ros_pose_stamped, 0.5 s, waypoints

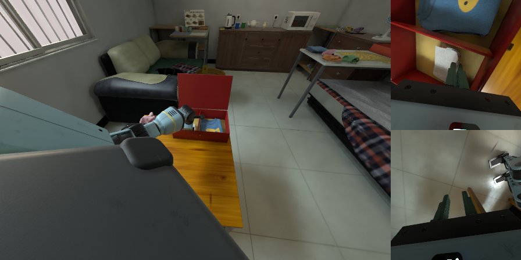R 446 -271 688, 0 1 -100, -96 27 0, 30. L 583 582 602, 28 26 -92, -65 -66 -38, 3. Base. Head 50 45. Camera 191 62 1234, 45 54 -71, 77 -64 0
right_pose: {position: {x: 0.4457, y: -0.2707, z: 0.6882}, orientation: {x: -0.604, y: 0.797, z: 0.006, w: 0.004}}
right_gripper: {position: 0.0300}
left_pose: {position: {x: 0.5833, y: 0.5823, z: 0.6015}, orientation: {x: -0.906, y: 0.376, z: -0.083, w: 0.176}}
left_gripper: {position: 0.0032}
base: {forward: 0.0000, left: 0.0000, turn_left: 0.000}
head: {pan: 0.873, tilt: 0.786}

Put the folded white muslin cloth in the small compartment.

right_pose: {position: {x: 0.4459, y: -0.2705, z: 0.6882}, orientation: {x: -0.604, y: 0.797, z: 0.006, w: 0.004}}
left_pose: {position: {x: 0.5827, y: 0.5816, z: 0.6014}, orientation: {x: -0.906, y: 0.376, z: -0.083, w: 0.175}}
left_gripper: {position: 0.0177}
head: {pan: 0.871, tilt: 0.786}
